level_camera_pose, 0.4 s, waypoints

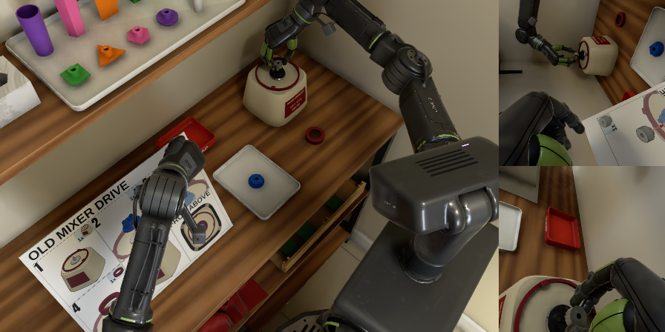R 94 973 982, -2 100 0, -95 -2 -31, 17, tips 15 30 124, 24 62 125, 6 62 125, -10 42 56, -22 42 51. L -145 839 551, -50 72 48, -69 0 -72, 31, tips 15 -15 124, 15 -78 126, 6 -44 74, -10 -40 66, -21 -39 60. Base. Camera 1144, 1 84 55, 100 -1 0
R524743495498600500405498469017t500500500i500500500m500500500r500500500l500500500 L464710388450572548431500428031t500500500i500500500m500500500r500500500l500500500 B500500500

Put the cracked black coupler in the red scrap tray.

R523739495498600500405498470002t500507498i499496499m500497499r500502499l501500500 L464710388451573548431500428030t500499500r500501500
